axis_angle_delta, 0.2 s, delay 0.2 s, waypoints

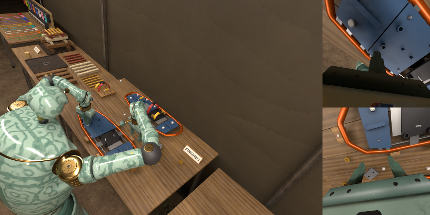R 510 -191 951, 0 0 -100, 12 99 0, 64. L 409 154 881, 0 1 -100, 34 -94 -1, 0. Base. Camera -77 -744 1829, 64 45 -62, 65 -75 12

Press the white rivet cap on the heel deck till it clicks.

right position: -0.1 0.0 -0.1; rotation: -0.22 -0.08 -0.97 0.5
left position: -0.1 0.0 -1.6; rotation: -0.86 -0.50 0.09 0.5; gripper: 0.0
base: 0.0 0.0 0.0
